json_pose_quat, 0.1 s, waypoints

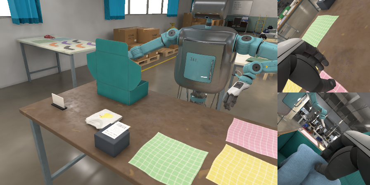R 420 -424 910, 1 59 -81, 1 81 59, 1, tips 18 41 122, 21 58 125, 4 56 124. L 413 271 930, 0 0 -100, -94 33 0, 32, tips 15 -23 124, 21 -70 125, 4 -70 125. Base. Camera 1418 345 1395, -76 -50 -42, -56 83 3
{"right": {"position": [0.420, -0.424, 0.910], "rotation": [0.003, 0.008, 0.951, 0.309], "gripper": 0.001, "thumb": [0.018, 0.041, 0.122], "index": [0.021, 0.058, 0.125], "middle": [0.004, 0.056, 0.124]}, "left": {"position": [0.413, 0.271, 0.930], "rotation": [0.001, 0.577, -0.817, 0.001], "gripper": 0.032, "thumb": [0.015, -0.023, 0.124], "index": [0.021, -0.070, 0.125], "middle": [0.004, -0.070, 0.125]}, "base": [0.000, 0.000, 0.000]}

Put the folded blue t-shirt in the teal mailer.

{"right": {"position": [0.420, -0.438, 0.894], "rotation": [0.001, 0.008, 0.964, 0.265], "gripper": 0.000, "thumb": [0.017, 0.053, 0.117], "index": [0.020, 0.045, 0.120], "middle": [0.004, 0.053, 0.123]}, "left": {"index": [0.021, -0.071, 0.125]}, "base": [0.000, -0.001, 0.000]}
